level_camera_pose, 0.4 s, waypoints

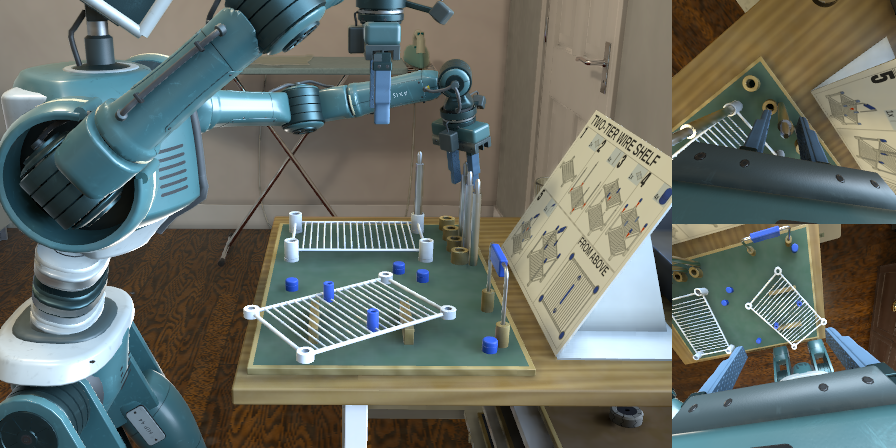R 62 209 1128, 0 100 0, 1 0 -100, 110. L 258 427 1524, 16 98 13, 64 0 -76, 36. Base. Camera 573, 0 32 95, 100 0 0
R516552532500600500501500400110 L565607631516598513564500424036 B500500500

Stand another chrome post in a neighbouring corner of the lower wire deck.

L565608631516598514565500424000
